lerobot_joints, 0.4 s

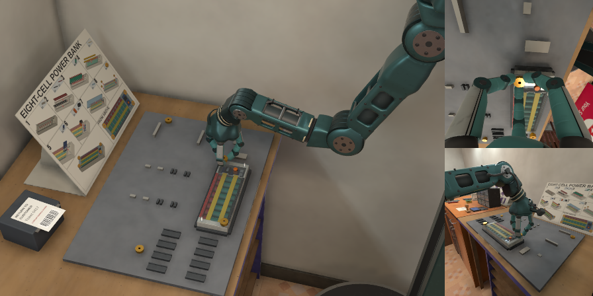R joints 1 16 86 -15 -65 -156, 536 -37 59, 0 0 -100, -92 40 0, 16, tips 0 -15 152, 15 9 152, -14 8 152. Torso joints 835. Base. Camera 146 1149 1267, 23 -69 -68, -95 -31 0
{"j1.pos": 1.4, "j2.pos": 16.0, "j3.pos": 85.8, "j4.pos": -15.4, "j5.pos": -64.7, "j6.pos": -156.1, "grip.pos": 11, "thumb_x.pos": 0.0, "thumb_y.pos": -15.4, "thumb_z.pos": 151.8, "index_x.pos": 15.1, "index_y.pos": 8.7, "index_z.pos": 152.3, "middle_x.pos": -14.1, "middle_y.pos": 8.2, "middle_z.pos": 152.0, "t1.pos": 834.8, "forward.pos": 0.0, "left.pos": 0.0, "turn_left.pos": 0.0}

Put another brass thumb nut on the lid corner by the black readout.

{"j1.pos": -3.9, "j2.pos": 24.2, "j3.pos": 72.9, "j4.pos": -38.8, "j5.pos": -87.4, "j6.pos": -104.0, "grip.pos": 1, "thumb_x.pos": 0.0, "thumb_y.pos": -6.8, "thumb_z.pos": 147.9, "index_x.pos": 3.7, "index_y.pos": 0.5, "index_z.pos": 146.0, "middle_x.pos": -4.2, "middle_y.pos": 2.2, "middle_z.pos": 147.0, "t1.pos": 834.8, "forward.pos": 0.2, "left.pos": 0.0, "turn_left.pos": 0.0}
